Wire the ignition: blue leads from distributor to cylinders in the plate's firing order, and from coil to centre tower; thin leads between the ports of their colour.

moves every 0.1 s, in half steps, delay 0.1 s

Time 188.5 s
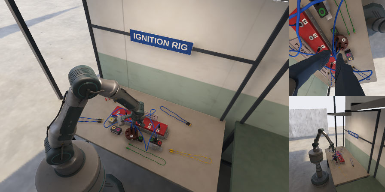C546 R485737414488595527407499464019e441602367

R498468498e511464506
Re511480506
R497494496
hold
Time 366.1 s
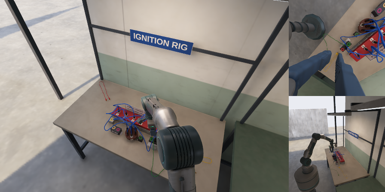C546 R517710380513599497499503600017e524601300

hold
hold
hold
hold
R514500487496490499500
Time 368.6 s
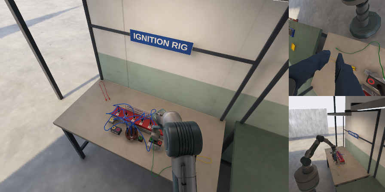C546 R556730360547582467422556526020e530612312

R542520476475470498500
R543518478473472499500
R543518478473472499500
R543518478473472499500
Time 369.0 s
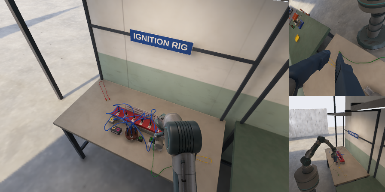C546 R565734356555575463419559498020e532616316

R540520476474472501500
R540520476472472501500
R543522478472474501500
R541526478469474499500
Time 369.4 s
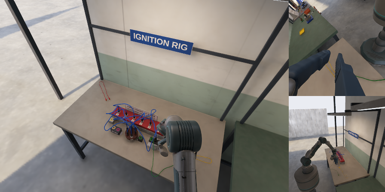C546 R573739352563568461422556471020e534620319

R538530483469474499500
R530536486470474501500
R527538491470476501500
R521542494470476501500
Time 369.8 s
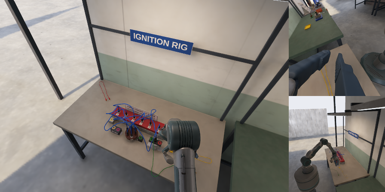C546 R581745349570559460430546445020e536627324

R518542497469476499500
R514542498469476499500
R514544498470476501500
R516546499468478502500
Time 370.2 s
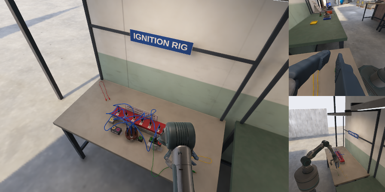C546 R585755348577550460441531426020e535638330

R516546499468478502500
R516546499467478500500
R516546497467478500500
R516548499469482499500
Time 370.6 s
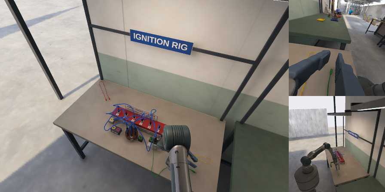C546 R589765349582541461453511412020e535651335

R516550499474484501500
R516552499482490501500
R516552499492494501500
R510534498
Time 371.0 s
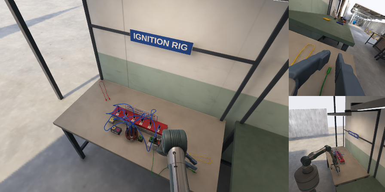C546 R592775349587534463463493407020e535665338

R504512497
hold
hold
hold
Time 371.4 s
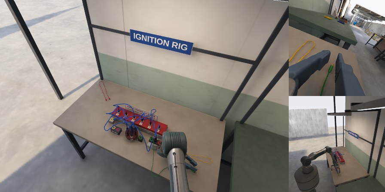C546 R593780349587534464464492407020e536669338

hold
hold
R500498500
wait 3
R500520490500504500500
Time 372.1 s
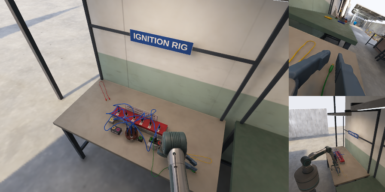C546 R593780349587534464464492407020e536669338

R499542484500506500500
R499548486
R501534494500502500500
R502522498
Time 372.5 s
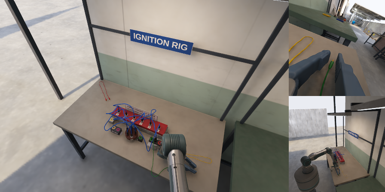C546 R593787347586534461462492408020e537676339

R500514498
R500508498
hold
hold
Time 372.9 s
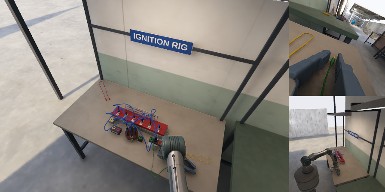C546 R593790347586534461461493408020e537680339

R500502498498500502480
hold
hold
hold
